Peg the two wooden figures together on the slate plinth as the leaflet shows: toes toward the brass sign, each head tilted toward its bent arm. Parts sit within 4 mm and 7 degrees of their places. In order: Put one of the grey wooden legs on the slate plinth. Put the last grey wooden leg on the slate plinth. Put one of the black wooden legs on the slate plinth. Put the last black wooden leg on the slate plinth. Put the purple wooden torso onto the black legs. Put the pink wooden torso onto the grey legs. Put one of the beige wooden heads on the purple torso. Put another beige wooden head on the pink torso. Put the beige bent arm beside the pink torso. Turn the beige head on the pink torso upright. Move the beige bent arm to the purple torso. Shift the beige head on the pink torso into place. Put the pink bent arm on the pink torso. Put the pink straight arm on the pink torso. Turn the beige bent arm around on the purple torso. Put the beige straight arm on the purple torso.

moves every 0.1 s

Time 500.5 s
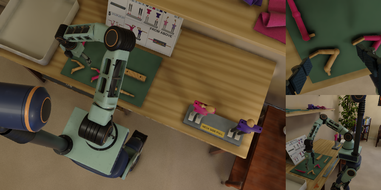C574 R416842400502600500589498455099e481725368

R482516500500505504500
R493512500
hold
hold
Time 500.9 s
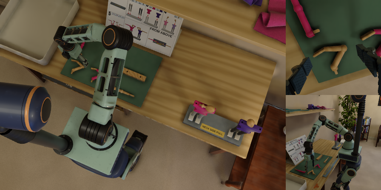C574 R413846400500600500588500453099e479728370

hold
R498512504500501500500
R495524507
R496527505
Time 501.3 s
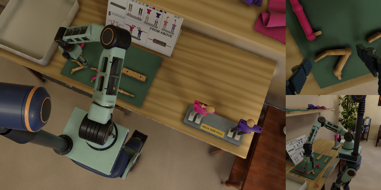C574 R412853402500600500588500452099e477732373

R499522502500500500460
R500513500501500500460
R500505500501500500460
R501500500500500500460
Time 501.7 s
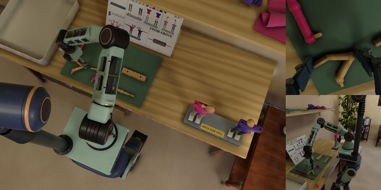C574 R411858402500600500588500452088e475735374

R501501500500500500490
R501501500500500500490
R501498500500500500490
R501487500
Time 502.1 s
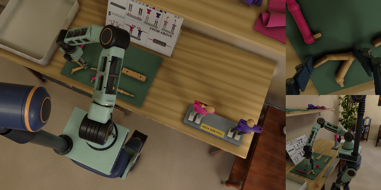C574 R412857402500600500588500452087e476735374

R503474500500501500500e508486492
R516467496500503498500e516478486
R531465493501505498500
R542464491501507497500
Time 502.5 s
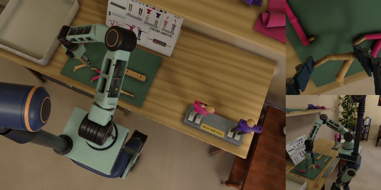C574 R421842400502600502585500447087e482725368

R548463489501509497500
R551463489501510496500
R552464489501509496500e525468458
R552465489501509496500e523471456
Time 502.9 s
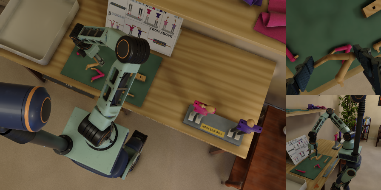C574 R443826395507600505576498436087e494708350

R552466488501510496500e518472453
R552467488501510496500e513472451
R553468487502509496500e508474450
R555469486502508495500e504476449
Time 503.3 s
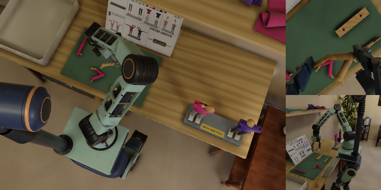C574 R467812389513599507566496425087e500696328

R555471485503507494500e499478449
R555473484504507494500e494481450
R556475483504507494500e491483451
R556477482504506493500e489487454
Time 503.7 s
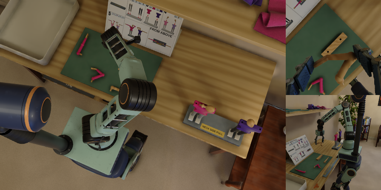C574 R491800381523597511558496419087e499687305

R557478481504505492500e489490456
R558479480505505491500e491494458
R558481479505505491500
R558483478505504491500
